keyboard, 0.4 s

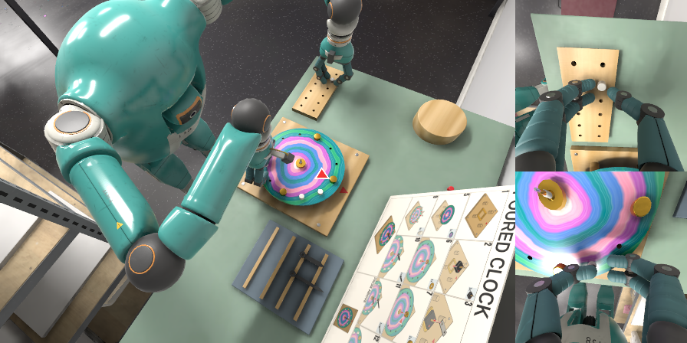R -51 698 333, 3 100 3, -38 4 -92, 12, tips 0 -14 126, 12 15 130, -12 16 130. L 150 713 624, 0 100 1, 85 1 -53, 17, tips 0 17 145, 12 -16 147, -12 -16 147. Base. Camera 1594, -9 90 42, 100 10 0

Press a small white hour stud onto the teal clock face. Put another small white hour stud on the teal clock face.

R> z12 thumb 0 -5 3 L> d2 f1 s1
